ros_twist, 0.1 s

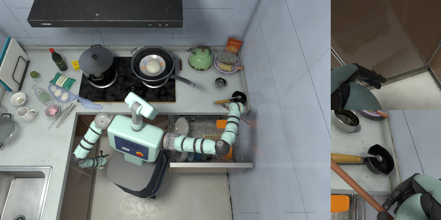R 466 -554 961, -16 6 -99, 90 -40 -17, 0, tips 15 31 91, 16 47 92, 5 37 57. L -60 329 484, 62 -10 -78, 41 -80 43, 81, tips 13 10 103, 18 -89 104, 3 -89 105. Base. Camera -303 -323 2390, 40 14 -91, 34 -94 0

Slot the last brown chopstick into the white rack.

right_twist: {linear: {x: -0.017, y: 0.026, z: -0.219}, angular: {x: 0.04, y: 0.33, z: 0.67}}
right_gripper: {position: 0.000}
right_thumb: {thumb_x: 0.000, thumb_y: 0.000, thumb_z: 0.000}
right_index: {index_x: 0.000, index_y: 0.000, index_z: 0.000}
right_middle: {middle_x: 0.000, middle_y: 0.000, middle_z: 0.000}
left_twist: {linear: {x: 0.000, y: 0.000, z: 0.000}, angular: {x: 0.00, y: 0.00, z: 0.00}}
left_gripper: {position: 0.081}
left_thumb: {thumb_x: 0.000, thumb_y: 0.000, thumb_z: 0.000}
left_index: {index_x: 0.000, index_y: 0.000, index_z: 0.000}
left_middle: {middle_x: 0.000, middle_y: 0.000, middle_z: 0.000}
cmd_vel: {linear: {x: 0.000, y: 0.000}, angular: {z: 0.00}}
